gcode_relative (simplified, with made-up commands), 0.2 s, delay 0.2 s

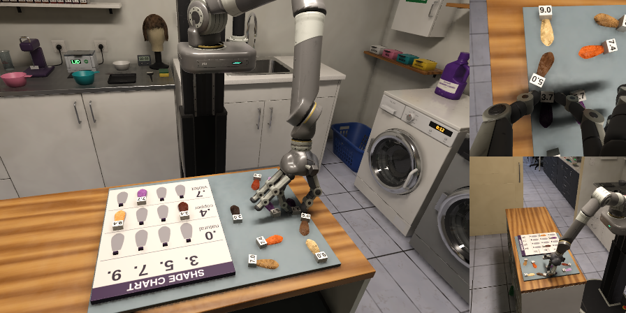R 640 163 38, 32 -8 -94, -13 -99 4, 26, tips 0 -26 176, 30 124 157, 0 23 178, -30 125 157. Base. Camera 1218 -208 617, -81 24 -53, 26 97 4

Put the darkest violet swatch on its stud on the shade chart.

G91 G1 X-2.7 Y-6.7 Z19.6 A0.1 B0.0 C0.5 S7.4
M100 (thumb) 0.0 3.1 -1.8
M100 (index) 0.0 -2.8 3.0
M100 (middle) 0.0 -6.9 -3.0
M100 (ring) 0.0 -2.3 2.4
